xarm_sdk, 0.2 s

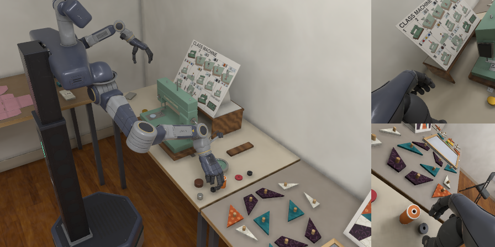R 399 -573 833, -1 0 -100, 1 -100 0, 41, tips 14 19 125, 23 74 125, 6 75 125, -10 40 66, -21 39 59. L 504 299 1052, -3 -11 -99, -86 50 -3, 69, tips 15 -5 124, 21 -89 126, 4 -89 126, -13 -89 122, -27 -89 109. Base. Camera -303 -1429 1879, 45 70 -56, 84 -54 1
right.set_servo_cartesian([399.2, -572.5, 832.9, -179.9, 0.3, 0.6])
right.set_gripper_position(361)
right.move_thumb(14.5, 19.0, 124.5)
right.move_index(23.4, 74.2, 125.0)
right.move_middle(6.0, 75.2, 125.4)
right.move_ring(-9.7, 39.9, 65.7)
right.move_little(-21.3, 38.6, 59.0)
left.set_servo_cartesian([503.6, 299.0, 1051.6, -178.3, -6.2, -120.3])
left.set_gripper_position(610)
left.move_thumb(15.0, -4.8, 124.4)
left.move_index(20.9, -88.7, 125.8)
left.move_middle(3.8, -88.6, 125.6)
left.move_ring(-12.7, -88.7, 121.9)
left.move_little(-27.4, -88.9, 108.9)
base.move(0.0, 0.0, 0.0)

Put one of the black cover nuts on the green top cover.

right.set_servo_cartesian([398.2, -572.5, 812.0, -179.9, 0.3, 0.7])
right.set_gripper_position(362)
right.move_thumb(14.6, 18.8, 124.5)
right.move_index(24.2, 74.0, 125.0)
right.move_little(-20.9, 38.7, 58.3)
left.set_servo_cartesian([503.6, 298.8, 1051.6, -178.3, -6.2, -120.3])
left.set_gripper_position(608)
left.move_thumb(15.0, -5.1, 124.4)
left.move_index(20.9, -89.0, 125.8)
left.move_middle(3.8, -89.0, 125.6)
left.move_ring(-12.6, -89.4, 121.8)
left.move_little(-27.4, -88.2, 108.9)
base.move(0.1, -0.1, 0.0)
